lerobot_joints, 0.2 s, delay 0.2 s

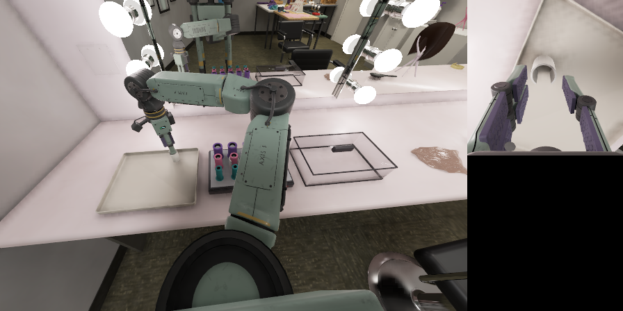R joints 27 108 -90 98 -72 88 -46, 699 202 89, 0 -1 -100, -90 -44 0, 43. Torso joints 567. Base. Head -6 49. Camera 234 -7 534, 66 -7 -75, -10 -100 0
{"j1.pos": 27.2, "j2.pos": 107.9, "j3.pos": -89.5, "j4.pos": 97.8, "j5.pos": -72.2, "j6.pos": 88.4, "j7.pos": -45.9, "grip.pos": 36, "t1.pos": 567.0, "forward.pos": 0.0, "left.pos": 0.0, "turn_left.pos": 0.0, "pan.pos": -5.7, "tilt.pos": 48.8}

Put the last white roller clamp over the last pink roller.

{"j1.pos": 27.1, "j2.pos": 107.3, "j3.pos": -90.0, "j4.pos": 98.2, "j5.pos": -72.9, "j6.pos": 87.5, "j7.pos": -45.4, "grip.pos": 36, "t1.pos": 567.0, "forward.pos": -0.2, "left.pos": 0.0, "turn_left.pos": 0.0, "pan.pos": -5.7, "tilt.pos": 48.8}
